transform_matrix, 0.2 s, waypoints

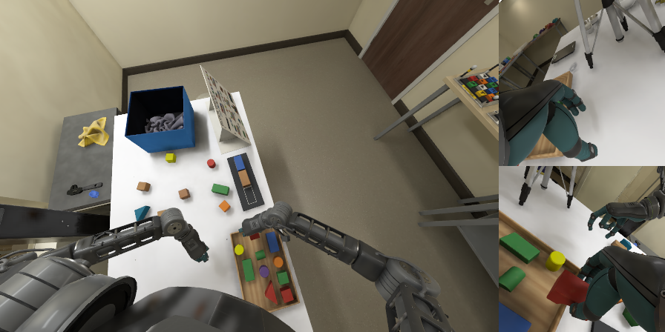R 224 7 105, 0 0 -100, -56 83 0, 37, tips 15 20 124, 24 72 125, 6 72 125, -10 43 56. L 87 201 111, 0 -1 -100, 63 78 0, 60, tips 15 -9 124, 24 -84 126, 6 -84 125, -10 -40 66. Base. Head 17 69. Camera 213 17 904, 35 11 -93, 30 -95 0
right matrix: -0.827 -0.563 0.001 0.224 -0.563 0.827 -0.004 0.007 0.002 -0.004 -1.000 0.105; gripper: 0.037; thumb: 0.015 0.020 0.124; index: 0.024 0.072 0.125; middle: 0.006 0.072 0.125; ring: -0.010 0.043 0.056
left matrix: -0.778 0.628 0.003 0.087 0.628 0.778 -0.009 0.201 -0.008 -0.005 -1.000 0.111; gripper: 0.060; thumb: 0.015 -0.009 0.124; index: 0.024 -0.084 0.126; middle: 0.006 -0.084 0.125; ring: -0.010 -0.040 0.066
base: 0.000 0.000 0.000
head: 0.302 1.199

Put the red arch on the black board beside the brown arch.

right matrix: -0.822 -0.570 0.001 0.272 -0.570 0.822 -0.005 0.023 0.002 -0.004 -1.000 0.107; gripper: 0.022; thumb: 0.018 0.052 0.115; index: 0.022 0.056 0.121; middle: 0.006 0.059 0.120
left matrix: -0.779 0.628 0.003 0.087 0.628 0.778 -0.010 0.201 -0.008 -0.006 -1.000 0.111; gripper: 0.061
